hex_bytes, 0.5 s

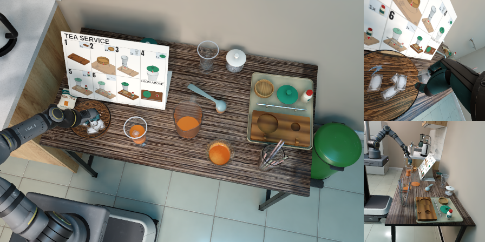R -356 1242 486, 2 100 -3, 86 0 52, 4, tips 16 27 103, 16 49 104, 5 38 51. Base. Camera 1363, -1 93 37, 100 1 0

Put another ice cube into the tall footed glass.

497BC260280289798BFFF7EC802806800800800800800800800800800
